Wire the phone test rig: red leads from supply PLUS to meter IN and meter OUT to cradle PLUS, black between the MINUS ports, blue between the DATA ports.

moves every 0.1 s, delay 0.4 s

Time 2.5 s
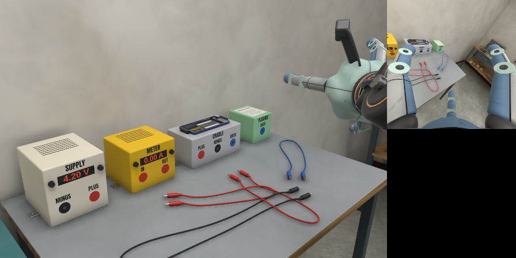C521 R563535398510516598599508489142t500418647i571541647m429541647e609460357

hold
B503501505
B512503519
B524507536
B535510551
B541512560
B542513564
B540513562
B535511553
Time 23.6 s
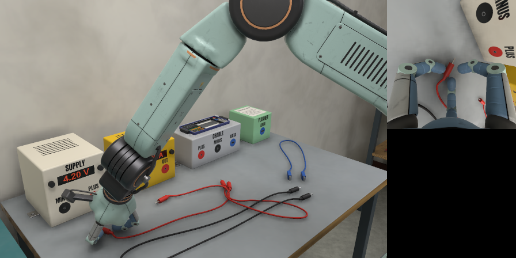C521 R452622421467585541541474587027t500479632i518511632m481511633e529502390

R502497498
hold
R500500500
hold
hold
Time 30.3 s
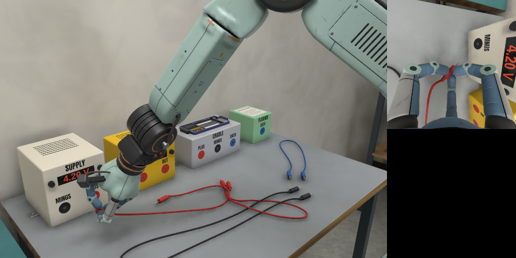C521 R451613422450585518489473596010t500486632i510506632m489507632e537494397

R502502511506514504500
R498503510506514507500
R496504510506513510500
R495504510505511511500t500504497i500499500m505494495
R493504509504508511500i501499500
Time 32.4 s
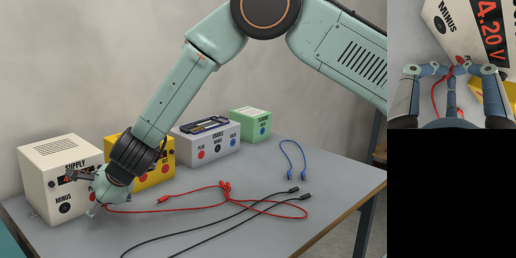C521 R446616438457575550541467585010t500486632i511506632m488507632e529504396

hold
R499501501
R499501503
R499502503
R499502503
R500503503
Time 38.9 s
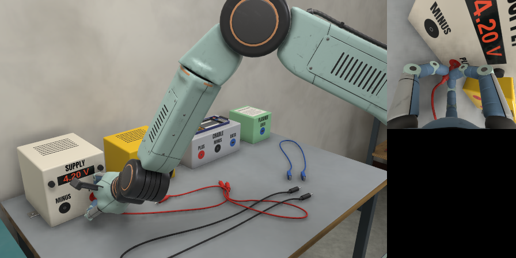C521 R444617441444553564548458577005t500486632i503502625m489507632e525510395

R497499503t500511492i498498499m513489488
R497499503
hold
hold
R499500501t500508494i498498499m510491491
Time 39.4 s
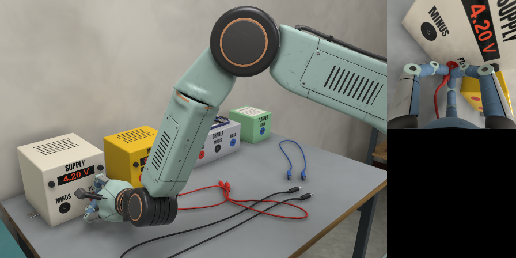C521 R443616441438535571554454570006t500486632i505503628m488507632e522517394

R501500499t500503498i499499500m504497497
R503500497t500499500i501501500m499500500
R506501493501500501500t500497500i503502500m497502500
R509502489502499501500t500495500i505503500m495502500
R511503488t500494500i508505502m495502500
R509502491501499501500t500497500i508504503
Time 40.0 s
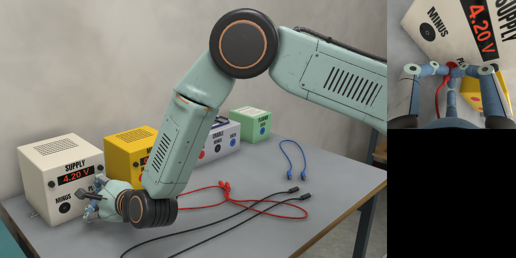C521 R443616441438534571554454570007t500486632i506503628m489507632e521518394

R506502495i506504503
R503502498501500500500t500501500i504502503
R500500499
hold
R500500500
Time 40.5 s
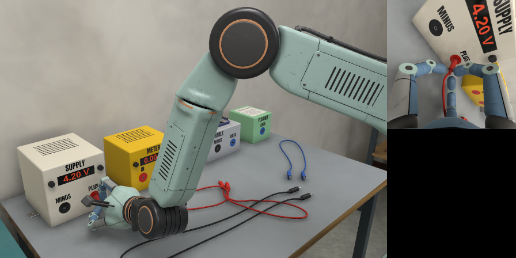C521 R448617437437531571554453570020t500480632i512507630m484510633e521517392

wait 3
Rt500505500i496498500m505497500
R500501501
Rt500505500i496498500
Rt500504500i496498500m505497499
Rt500504500i496498500m505497500
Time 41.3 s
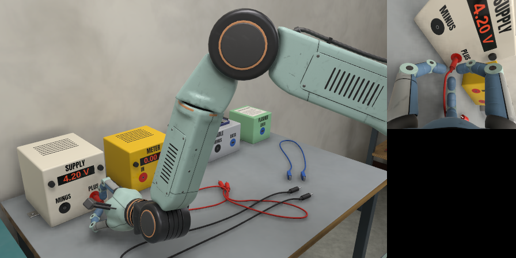C521 R448617436437531571554452569022t500481632i516509632m483510633e521518391

Rt500504500i496497500
R499499501t500504500i496497500m504497500
R498499503t500504501i496497500m505497500
R497499504t500504501i498499500m501500500
R494499506t500501499i497499498m504499498
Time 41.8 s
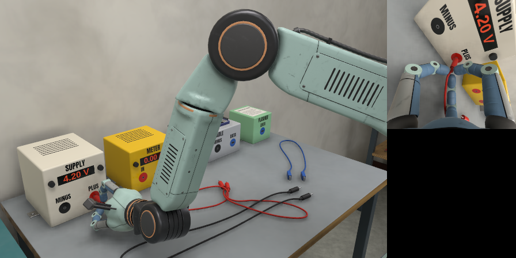C521 R448618436437531571554452569009t500487632i511506633m490506633e521518391

R492499509t500503498i494497496m507497496
R491499510
R490499511
R488500512
R489501512
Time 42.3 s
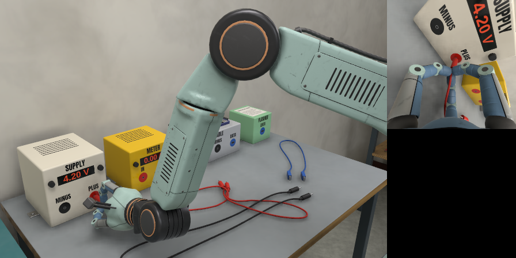C521 R448617436437531571554452569002t500492632i508504633m491504633e521518392

R490500512
Rm508499498
Rt500504500i493497497m509498497
R494501509
R496501506t500505500i492496497m510497496
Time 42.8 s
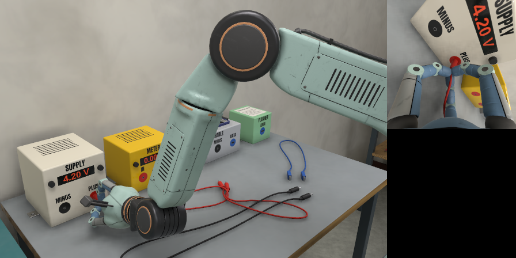C521 R446617438437531571554452569002t500491630i508503632m490502631e521519392

R498501505t500506499i492496496m511497495
R499501504t500506498i491495495m512497494
R499501503
R499501503t500507497i489495493m513496492
R499501503t500507496i488494491m513495491
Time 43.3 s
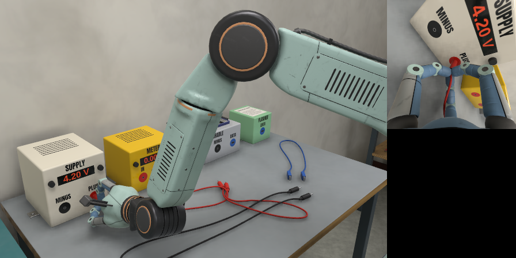C521 R446617438436531571554452569002t500491630i507503631m490502632e521518392

hold
Rt500508495i487493490m514494490
Rt500509495i486493489m515494489
hold
Rt500504497i492496493m509497493
Rt500494501i503503498m498504498
Rt500487501i511507500m490508499
Rt500485503i513509501m489510501
Rt500488502i511507502m489507502
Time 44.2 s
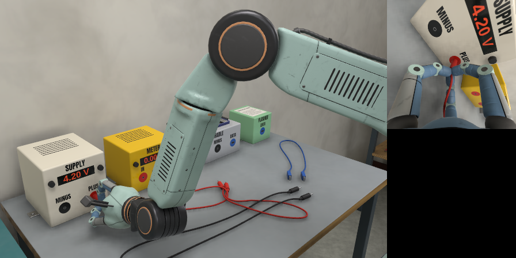C521 R447617438437531571554452569002t500491631i507503632m491503633e521518392

Rt500496500i505503501m495503501
hold
Rt500501500
R501500498t500501500
R503499497
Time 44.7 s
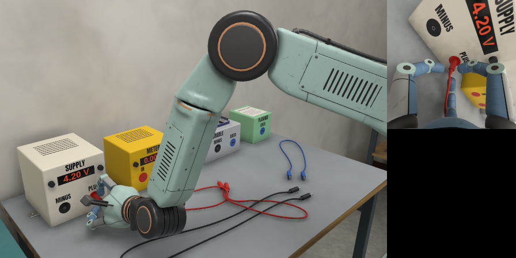C521 R446617438437531571554452569031t500476633i520511633m480512633e521519392

R505498495
R506497494
R506495493
R505494494
hold
R501499499
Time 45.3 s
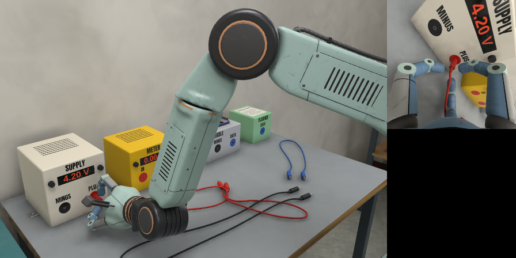C521 R448617437436531571554452569030t500477633i520511633m480512633e521518392

hold
hold
R504489495500499500500i499500500m501500500
R509478490499496500500t500502499i496498498m504498498
R514470488499487500500t500501500i499500500m501500500
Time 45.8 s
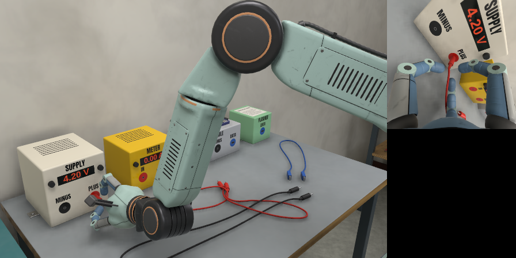C521 R450615435437531571554452569030t500477633i520511633m480512633e522515390

R517469489498478501500t500503499i497498498m503498498
R522473495496476502500t500500501i501500501m499500501
R524480502495476502500
R524489509494478502500
R524496514494479501500
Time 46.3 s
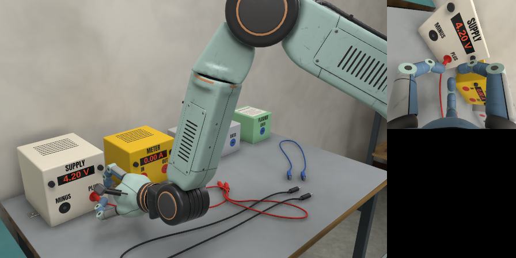C521 R454605430427531561544453576026t500478632i518511632m482511632e527506391

R522501517494480500500
R520504519495479500500
R519504519496478499500
R519504519497478498500
R519504519500477497500
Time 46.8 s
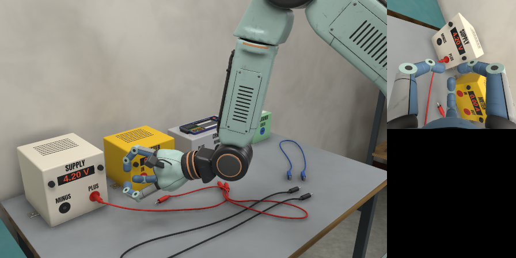C521 R466598432409533524510463592027t500478633i518510633m481511633e542493407

R519504519503475495500
R518504519506474493500
R518504518509473491500
R518505518513472488500
R517506519516473486500
